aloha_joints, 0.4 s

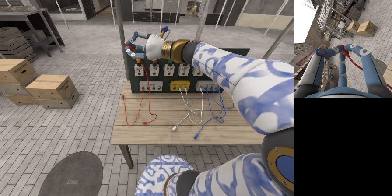R joints -38 -10 -33 110 86 55 80, 494 218 594, 48 87 -9, -5 -8 -100, 11, tips 0 -10 145, 14 6 146, -14 6 147. Torso joints 568. Base. Head 0 46. Camera 21 151 774, 70 0 -72, 0 -100 0
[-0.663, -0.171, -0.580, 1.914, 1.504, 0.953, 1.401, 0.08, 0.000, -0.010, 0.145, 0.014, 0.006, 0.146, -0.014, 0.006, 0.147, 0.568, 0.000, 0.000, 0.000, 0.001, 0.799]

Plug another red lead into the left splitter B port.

[-0.702, -0.041, -0.543, 2.035, 1.767, 0.921, 1.110, 0.00, 0.000, -0.009, 0.145, 0.007, 0.004, 0.144, -0.006, 0.005, 0.144, 0.568, 0.000, 0.000, 0.000, 0.001, 0.799]
